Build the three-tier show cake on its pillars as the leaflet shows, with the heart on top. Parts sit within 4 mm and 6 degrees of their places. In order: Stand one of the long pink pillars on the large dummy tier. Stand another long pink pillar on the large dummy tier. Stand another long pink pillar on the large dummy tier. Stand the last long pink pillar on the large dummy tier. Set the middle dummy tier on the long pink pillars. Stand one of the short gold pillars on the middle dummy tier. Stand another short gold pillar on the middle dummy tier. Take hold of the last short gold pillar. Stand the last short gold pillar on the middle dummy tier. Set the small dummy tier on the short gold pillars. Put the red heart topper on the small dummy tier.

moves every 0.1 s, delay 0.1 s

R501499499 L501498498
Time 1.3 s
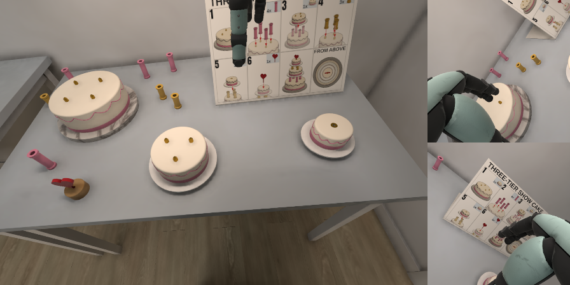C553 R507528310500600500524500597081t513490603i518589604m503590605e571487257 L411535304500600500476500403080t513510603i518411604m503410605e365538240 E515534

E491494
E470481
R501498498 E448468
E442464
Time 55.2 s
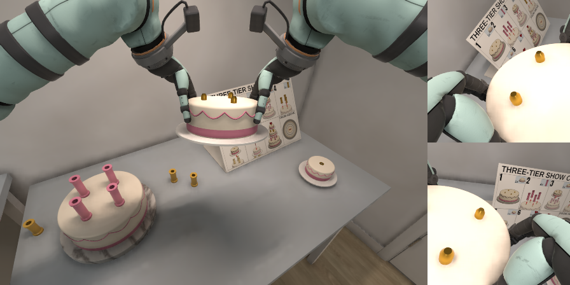C538 R519547337464588469505535594077t509493604i516586605m503579605e591526289 L489547338534588467496466406080t508508604i516412605m504417606e416532294 E500525

R490461507495498500500 L494461506495498500500
R491469505496498500500 L495469503496498500500
R493480502 L498480501
hold
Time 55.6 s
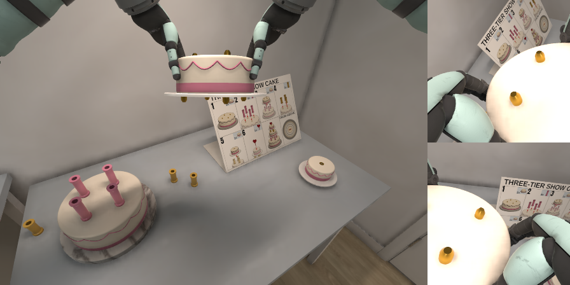C538 R515531341466585461502542591077t509493604i516586605m503579605e579517290 L486531341535585461499458409080t508508604i516412605m504417606e423521292 E500525

R498496498 L502497498t507493502i500504501
L502498498
Ri503498501
B499500504
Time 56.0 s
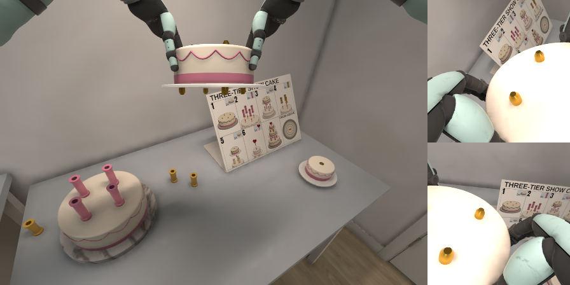C538 R515529342466585461502542591077t509493604i516586605m503579605e577516290 L485529342535585460499458409079t508507604i516413605m504417606e424519292 E500525

B497499518
B495498536
R496498496 B493497551
B491497558
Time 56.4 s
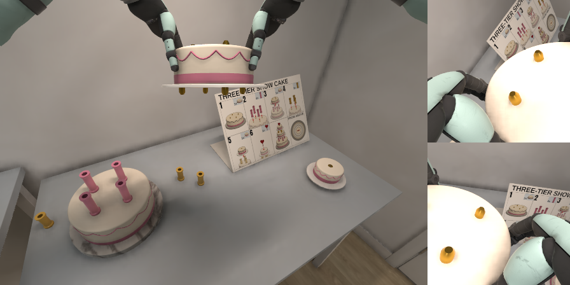C538 R515529342465585461502542591077t509494604i517587605m503579605e576516290 L485529342534585460499458409079t508506604i516412604m504417606e423519291 E500525

B491497558
B492498551
B494498537
B497499519
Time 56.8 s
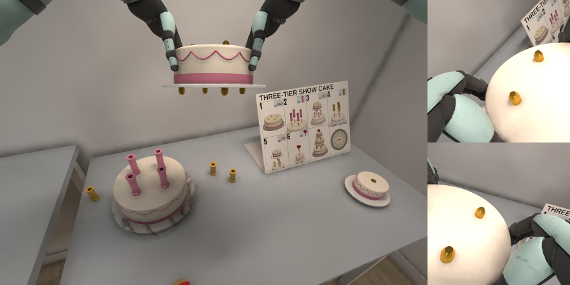C538 R515529342466585461502542591077t509494604i517587605m503579605e577516290 L485529342535585461499458409079t508506604i516412604m504417606e424519292 E500525

B501500512
B505501521
B509502538
B511503551
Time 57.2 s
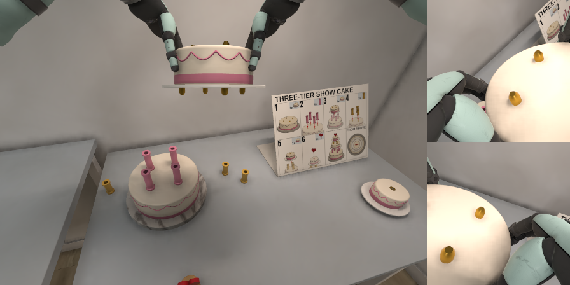C538 R515529342465585461502542591077t509494604i517587605m503579605e576516291 L485529342534585461500458409079t508506604i516412604m504417606e423519292 E500525

B512503557
B512503556
B510503548
B507502534
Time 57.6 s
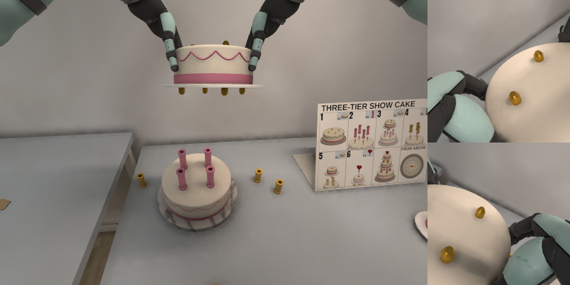C538 R515529342466585461502542591077t509494604i517587605m503579605e577516290 L485529342535585460499458409079t508506604i516412604m504417606e424519291 E500525

B503501516
Rt505506502i501496501
hold
hold
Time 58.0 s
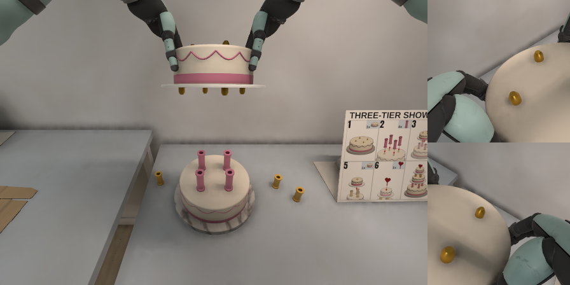C538 R515529341466585461502542591076t509494604i517587605m503579605e577516290 L485529341535585461499458409079t508506604i515412604m504417606e424519291 E500525

hold
hold
hold
Lt506496502i502506502
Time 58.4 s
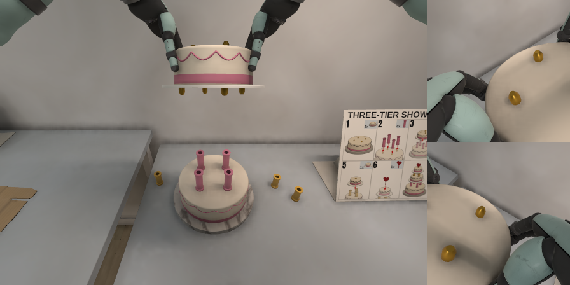C538 R515529342466585461501542591076t509495605i517588605m503579605e577516290 L485529342535585461500458409079t508506604i515412604m504417606e424519292 E500525

hold
R498498498500500500500
R498500498 L502499498
R497509502502497500500 L502508499502498500500
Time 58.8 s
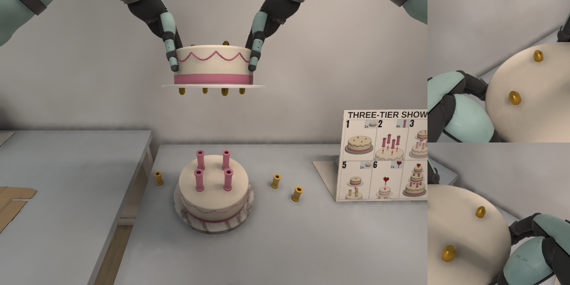C538 R515529342466585461501542591076t509495605i517588605m503579605e577516290 L485529342535585461500458409080t508506604i516411604m504417606e424519292 E500525

R497519506505494500500 L502519500504495500500
R497530509507492500500 L501530501506492500500
R497537512508491501500 L502537501508490501500
R497540513509490501500 L502540502508490501500
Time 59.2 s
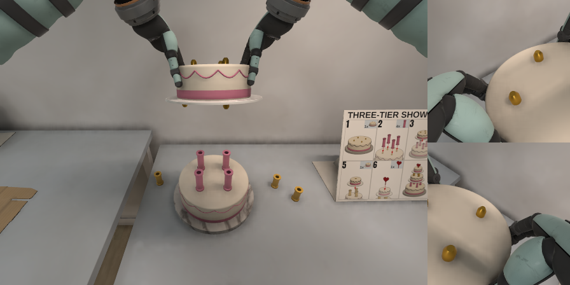C538 R515537345468587463494537593076t509495605i516588604m503579605e579522292 L485538343537587468507464407080t508506604i516412604m504417606e418524292 E500525

R497540513510489501500t507504501 L502540502508490501500
R496541512509489502500 L503540501509489502500
R496541512509489502500 L503540501509489502500
R496541513509489502500 L504541502508490502500e500524505
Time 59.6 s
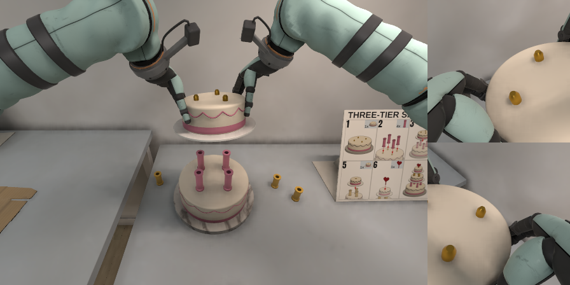C538 R514556352472591470479524595075t509496605i516588605m503579605e583537295 L486556345539591486522476405080t508507604i516412604m504417606e412533292 E500525

R496541513509489503500 L504541503508490503500
R496541512509490504500 L504541503509489503500
R496540511509490504500 L504539503508490503500
R496532509507491503500 L504531502506492503500
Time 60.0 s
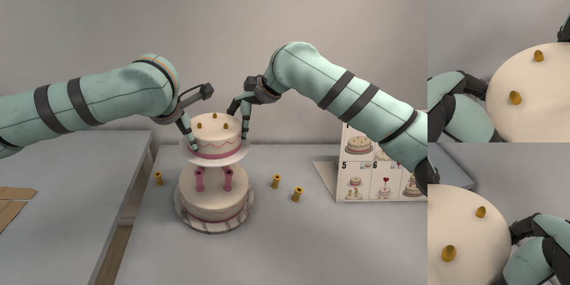C538 R513575359472593478463511592076t509495604i516587605m503579605e585552296 L486575347536593504538490408080t509507604i516412604m504417606e411542294 E500525

R496523506505494502500 L504523501505494503500
R497512502503497501500 L503512499503496502500
hold
hold
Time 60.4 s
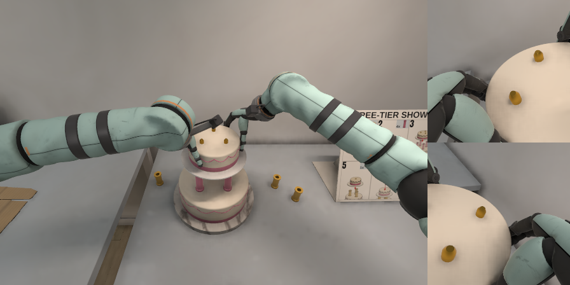C538 R513586363472594482454503589076t509495604i516587605m503579605e584561296 L487586349532594514547498412080t509507604i516412604m504417606e414547295 E500525

R497498497 L501498499
L501499500
R497500498 L501501500
R497502498 L501503499
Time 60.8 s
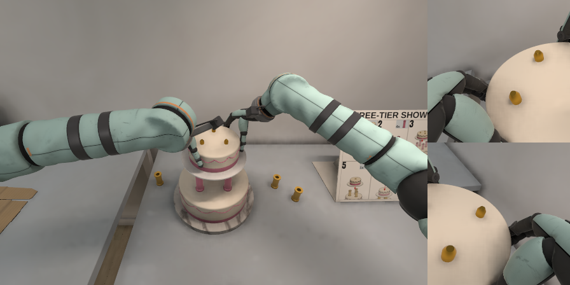C538 R513586363472594482454503589076t509495604i516587605m503579605e584561296 L487586349532594514547498412080t509507604i516412604m504417606e414547295 E500525

R497504497 L501504500500501500500
R497504497 L501503500
R497503497t505505501 L501503499
R497503496500501500500 L501504499
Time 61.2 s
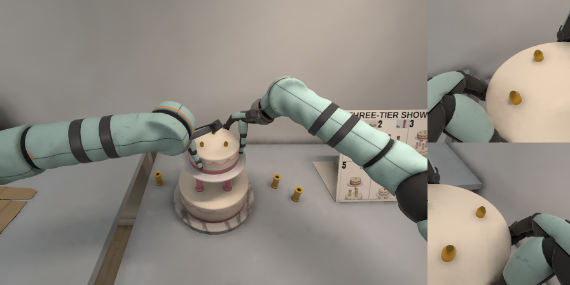C538 R513588363472594482454503589076t509495604i516587605m503579605e584562296 L487588349532594514546498411080t509507604i516412604m504417606e413548295 E500525

R498504496 L501504499
R498504497 L502504499
R498504498 L502504499
R497504498 L501504499
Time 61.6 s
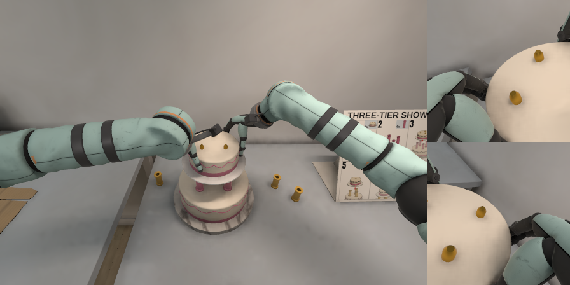C538 R513590362472594482455503589075t509495604i516587605m503579605e585564295 L487591349532594514546498411080t509507604i516412604m504417606e413550295 E500525

R497504497 L501504499
R498502497 L501502499
R498500497
hold
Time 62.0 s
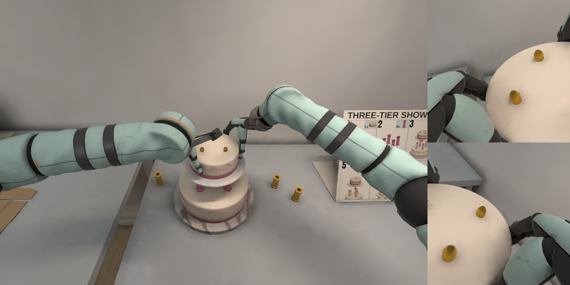C538 R513592362471594483455503589075t509495604i516587605m503579605e585565295 L487593349532594514546498411080t509507604i516412604m504417606e413551295 E500525

Lt504495502
hold
R499499499t502502501i500498501 L500500498t502497501i500503501
R503498501t500499500i500501500 L496499497t500499500i500499500
R506497502m500501500 L493498495t500501500m500499500
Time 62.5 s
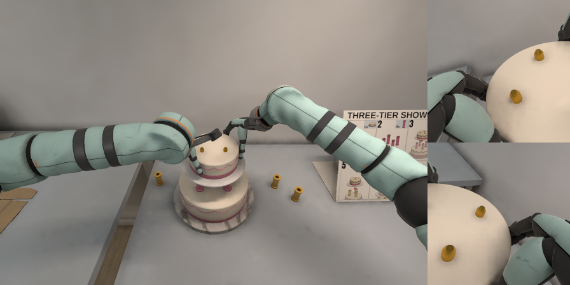C538 R513592363471594482454503589076t509495604i516588605m503579605e585565295 L486593349532594514546498411079t510506604i516412604m504417606e413551295 E500525

R508496503t500498500i500502499m500503500 L491496494t499503499i500498499m500497500
R507489502t501496499i501502499m500508500 L493489495t501503500i501500500
R503478500t502497500i501500500 L497479497t502501500m500497500
R501479499t503498500 L499481498i501501500
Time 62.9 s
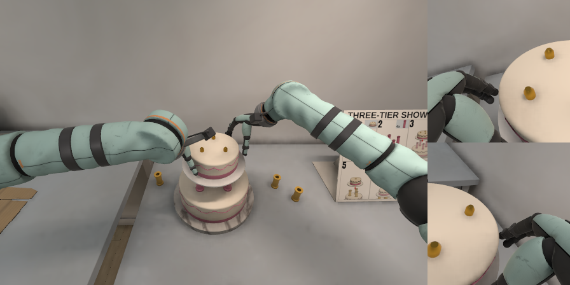C538 R516589364471594482454503589081t510492604i517587605m503585605e585564295 L483590347532594514546498411080t510509603i517411604m504414606e410550294 E500525

Ri501501500 L500490499t502500500
R500497499 Li500501500
hold
Rt500502501m500499500 Lt501499501i500501501
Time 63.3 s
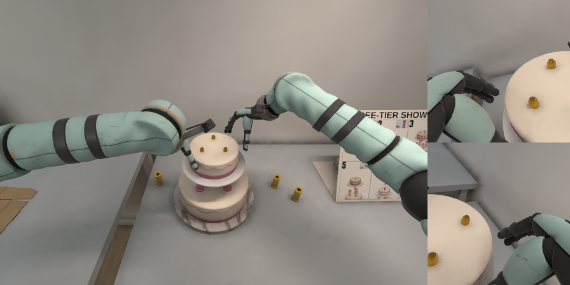C538 R516586364471594482455503589081t512491604i518587605m503587605e585561296 L483586347532594514546498411080t512508604i517412604m504413606e410547294 E500525

R506493499502499498500t500508501i500494500m500494500 L498489499500503501500t500491501i500510501m500505499
R515485499504499495500t500512500i500489500m500488500 L494476501499507503500t500486501i500515501m500510500
R524496499505499494500t500511500i500488500m500488500 L486483508498511505500t500489500m500511500
R531521500504498493500t500508500i500489500m500488500 L478507515498515506500t500493499i500510500m500512500
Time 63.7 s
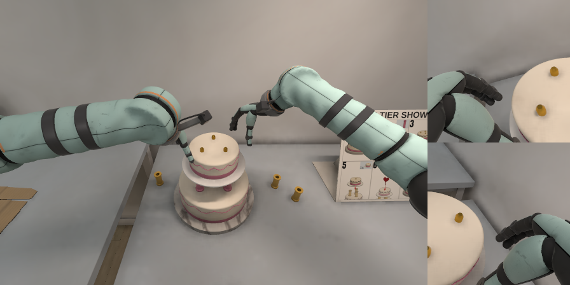C538 R521583365476596486454501589067t512499605i518578605m503579605e587559295 L481581348530595511540498408063t512498606i517425606m504420605e409545293 E500525

R533537501504498493500i500495500m500495500 L472525521498516507500t500496499i500504500m500511500
R533540501504499493500t500502498i500495500m500495500 L469531523499516507500t500498500i500504500m500505500
R534539500504499493500t500500499i500499500m500499500 L468531522500516508500t500497500m500504500
R534538499505498493500t500502500i500495500m500496500 L469531520500516508500
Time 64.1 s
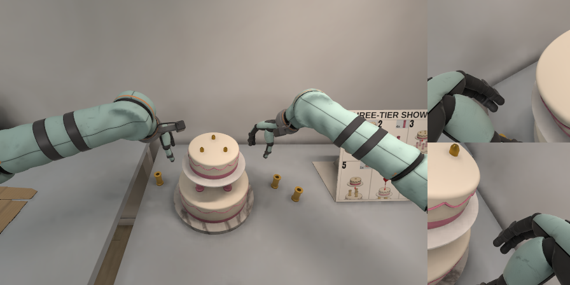C538 R536599365486599492452501588051t512506605i518570605m503570605e595566290 L468592357521598502517498401050t513493605i517431606m504431606e402552289 E500525

R534537499505498493500t500502500i500498500m500498500 L470532520501516508500t500498500
R532537499504499493500i500499500m500499500 L471532520501516508500t500497500
R527531499503499494500t501507500i500497500m500498500 L476534517501516508500i500503500m500501500
R519522499503499496500t500503500i500501500m500499500 L483537512502515507500t500499500i500501500m500500499
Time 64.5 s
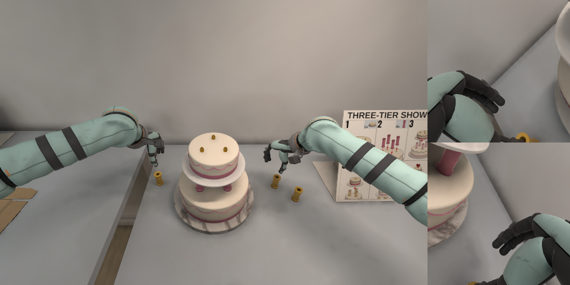C538 R551616366497600498450500586047t512508604i518567605m504568605e601574284 L455607367509600498492499400045t513491605i517432606m504433606e400560288 E500525

R511512499502500498500t500503500i500499500m500499500 L489532506502512506500t500499500i500501500m500501500
Rt499500500i500501500m500501500 L495524501502509504500i500499500m500499500
Rt500499500 L499514499502506503500
Rt500499500
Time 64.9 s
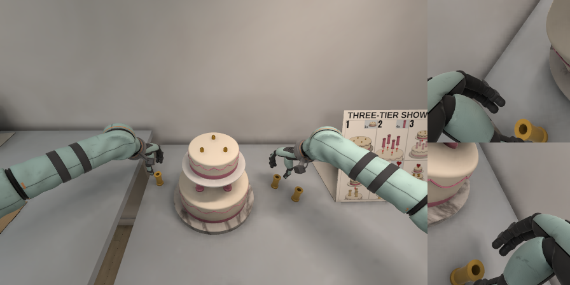C538 R555621366499600500449500586043t512511605i518567605m504567605e603576282 L451620369501600499475500403044t513489605i517433606m504433605e401567287 E500525

hold
hold
R499500499t500504500i500497500m500497500
R499507500500500499500t500505500i500495500m500495500
R499514500t500505500i500495500m500495500
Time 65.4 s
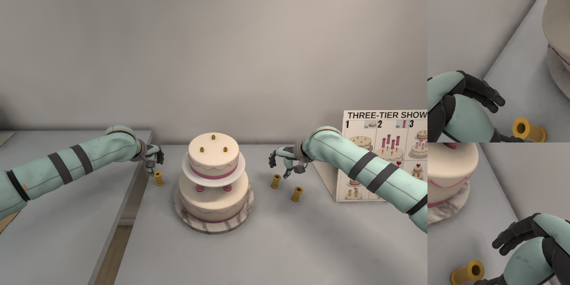C538 R555621366499600500449500586043t512511605i518567605m504567605e603576282 L451621369500600500474500403044t513489605i517433606m504432605e401568287 E500525

R500519500t500505500i500495500m500495500
R500520499t500504500i500495500m500495500
R500518498t500504500i500495500m500495500
R500512499t500504500i500494500m500495500
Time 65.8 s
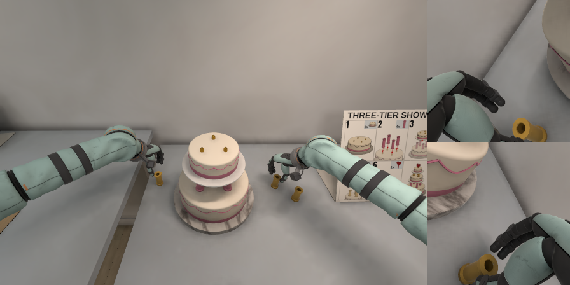C538 R554630367500600500449500586031t513517605i518560605m504561605e601580282 L451621369500600500474500403044t513489605i517433606m504432605e401568287 E500525

R499505499t500504500i500494500m500495500
Rt500505500i500494500m500495500
Rt500505500i500494500m500495500
Rt500505500i500494500m500495500
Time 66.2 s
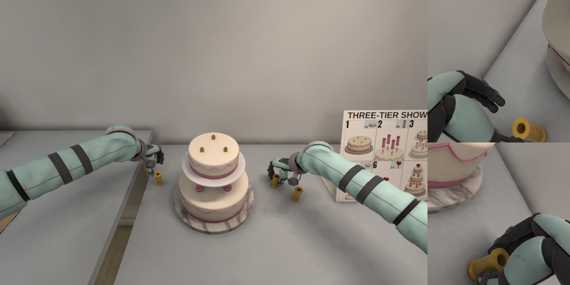C538 R554633367500600500449500586020t513522605i518553606m504555605e600582282 L451621369500600500474500403044t513489605i517433606m504432605e401568287 E500525

Rt500499500i500499500m500495500
Ri500500499m500495500
Rm500495500
R500496499t501504499i500497499m500499499
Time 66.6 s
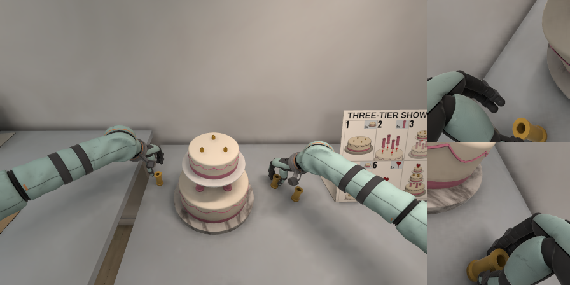C538 R554633367500600500449500586017t512521605i518552606m504549606e600582282 L451621369500600500474500403044t513489605i517433606m504432605e401568287 E500525

R500486499t501509498i500494499m500499499
R500474499500501500500t501510498i500494499
R500461499500503500500t501510498i499493498m500498499
R500452498500504500500t501511498i499492498
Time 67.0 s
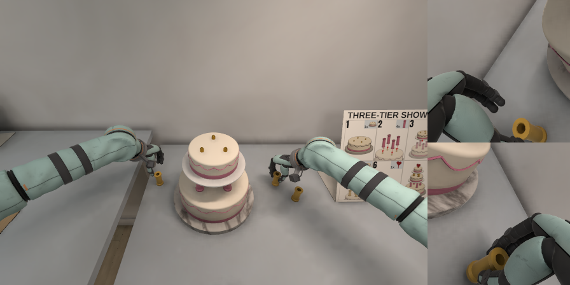C538 R554628367500600500450500587014t513522605i518551606m504548605e601580282 L451621369500600500474500403044t513489605i517433606m504432605e401568287 E500525

R500447498500506500500t501512497i499491497m500497498
R500446499500507500500
R499446499500507500500t501513496
R498447499500507500500t501511497i500492497
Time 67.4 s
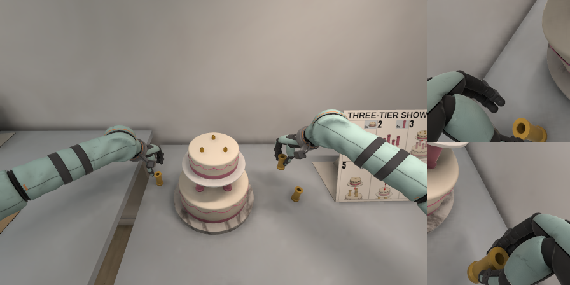C538 R555606367500600500458500591014t512523605i518550606m503548605e604569283 L451621369500600500474500403044t513489605i517433606m504432605e401568287 E500525

R494448497499508500500
R487450494499509500500
R475457491500509500500
R465465488500509500500
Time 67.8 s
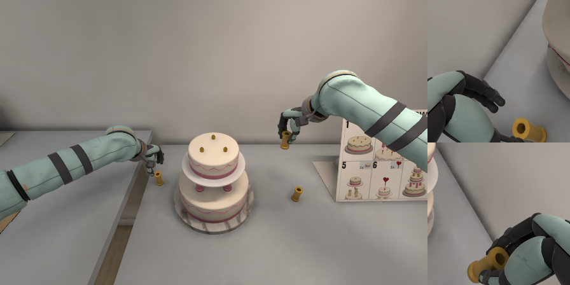C538 R552584366500600499469501595013t512523605i519550606m503548605e603557286 L451621369500600500474500403044t513489605i517433606m504432605e401568287 E500525

R457476486500509500500t502513497i499491497
R453486484500508500500t502515496i499490497m500496499
R451491483500507500500
R452492483500507500500i498489496
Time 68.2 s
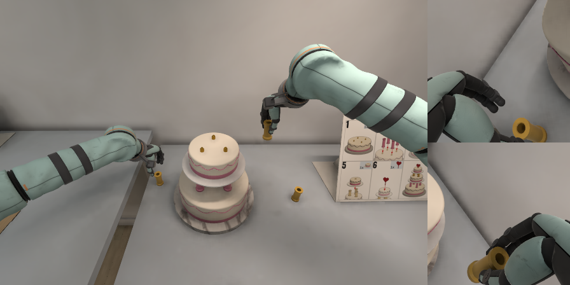C538 R534573360501600500482500598013t512524605i519551606m503548605e594549292 L451621369500600500474500403044t513489605i517433606m504432605e401568287 E500525

R453493483500507500500
R457494484500507501500
R468495488500505501500
R479496492500503500500
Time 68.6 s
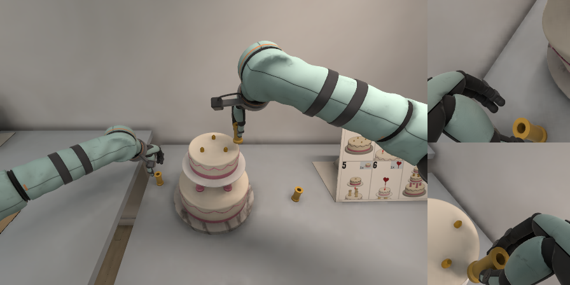C538 R513571353500600500493500600013t512524605i517550606m503547605e581544297 L451621369500600500474500403044t513489605i517433606m504432605e401568287 E500525

R491497495t502513497i500491497
Rt501511497i500492497m501498498
R501499499m501498499
R501499499
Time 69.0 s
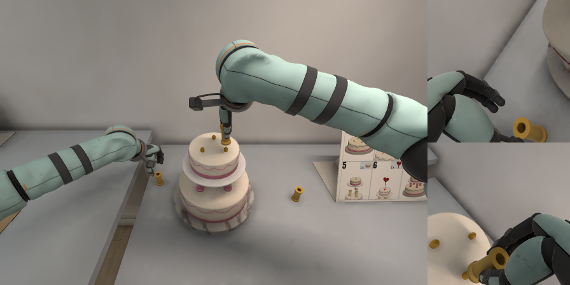C538 R508570351501600500496500600013t512523605i518550606m503548605e576542298 L451621369500600500474500403044t513489605i517433606m504432605e401568287 E500525

hold
R502501499501500502500
R502503499501500504500
R503504499501500504500
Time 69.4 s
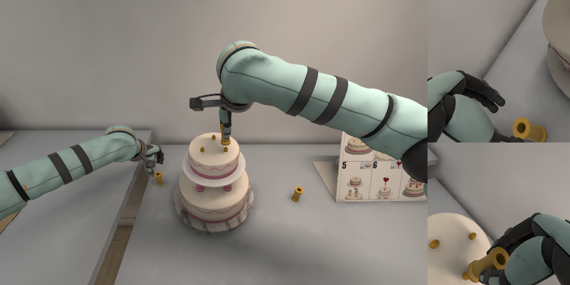C538 R508571351499600500496500600013t512524605i518551606m504548605e577543298 L451621369500600500474500403044t513489605i517433606m504432605e401568287 E500525

R503504499501500503500
R502504498501500503500
R501503499501500503500
R502504499500500502500
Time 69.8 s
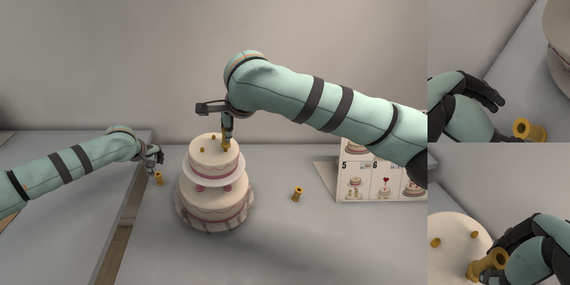C538 R508573351494600501496498600013t512524605i518551606m504548605e579545298 L451621369500600500474500403044t513489605i517433606m504432605e401568287 E500525

R501504499
R501504499
R501504498
R500504498
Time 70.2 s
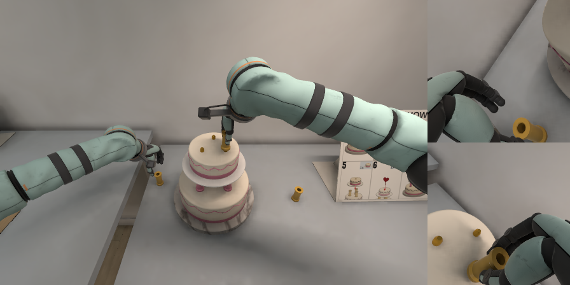C538 R508576352492600501496498600013t512524605i518551606m504548605e580547298 L451621369500600500474500403044t513489605i517433606m504432605e401568287 E500525

R500504499
R501504499
Rt502511497m500496498
hold
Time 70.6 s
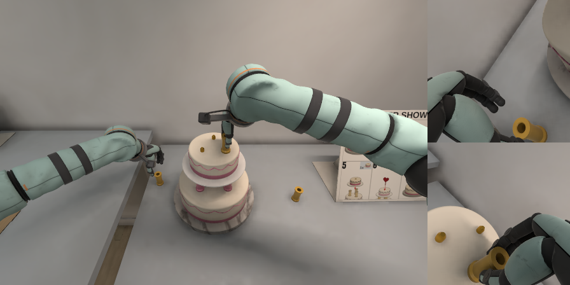C538 R508578351492600501496498600013t512524605i518551606m504548605e581549298 L451621369500600500474500403044t513489605i517433606m504432605e401568287 E500525

Rt503513497i499491497
Rt503514496i499490497m500496498
Rt501509498i500494498m500498499
R500500499500499500500t500501500i500499500m500499500
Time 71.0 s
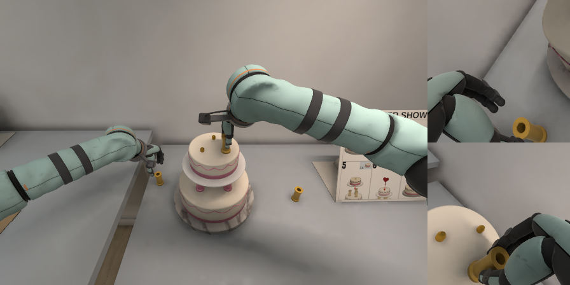C538 R508578352492600501496498600013t512523605i518550606m504548605e581549298 L451621369500600500474500403044t513489605i517433606m504432605e401568287 E500525

Rt500499500i500501500m500501500
Rt500499500i500502500m500502500
Rt500498500i500502500m500503500
Rt500498500i500503500m500503500
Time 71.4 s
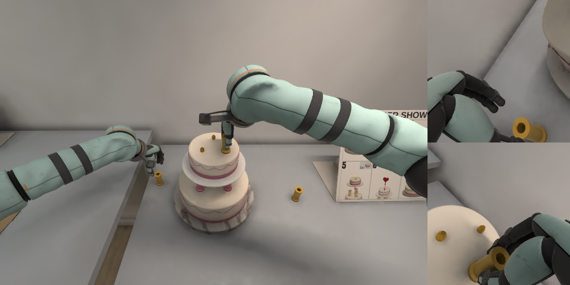C538 R508578352492600501495498600016t512521605i518552606m503549605e581549298 L451621369500600500474500403044t513489605i517433606m504432605e401568287 E500525

Rt500494500i500508500m500510501
Rt500489500i500513500m500513501
R501493499i500512499m500514500
R501482499t501495500
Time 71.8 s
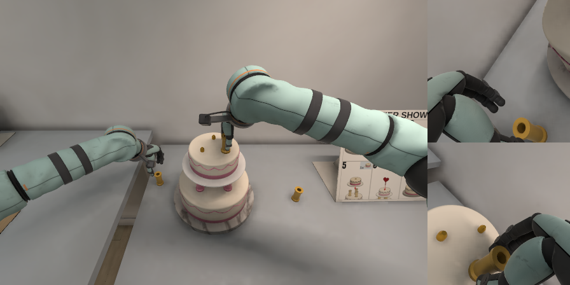C538 R508578351492600501495498600031t512516605i518560606m503558605e581549298 L451621369500600500474500403044t513489605i517433606m504432605e401568287 E500525

R504475499500502500500m500505500
R514477498500504500500i500501500
R524489499500505499500
R534512500500505498500
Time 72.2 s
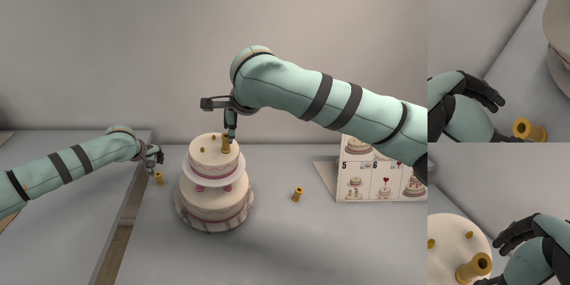C538 R511570351492600501498498600044t513511605i518567605m503567605e582544297 L451621369500600500474500403044t513489605i517433606m504432605e401568287 E500525

R539530500499505499500
R540536500499505499500
R540536500500506498500
R540536499500506498500
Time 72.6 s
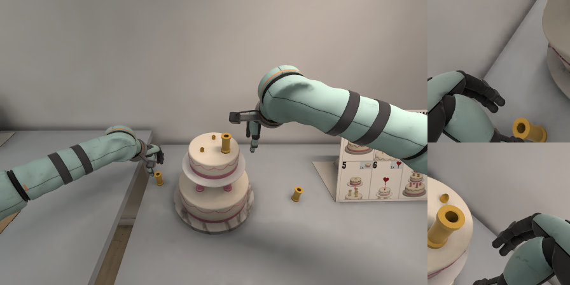C538 R527581352494600501505499600044t513511605i518568605m503567605e593549292 L451621369500600500474500403044t513489605i517433606m504432605e401568287 E500525

R539536499499505499500
R539536500499505499500
R539535500500505498500
R539536500500505498500
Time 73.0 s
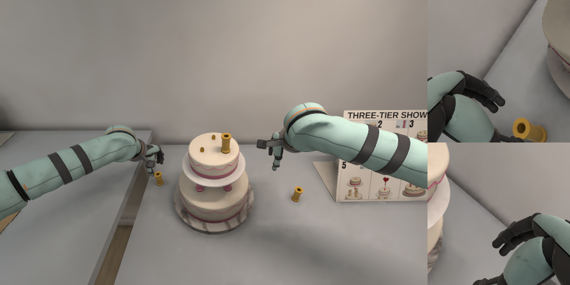C538 R544598352496600501514500599044t513511605i518568605m503567605e605557285 L451621369500600500474500403044t513489605i517433606m504432605e401568287 E500525

R539535500499505499500
R538534500499505499500
R533530500500505499500
R525522499500504499500
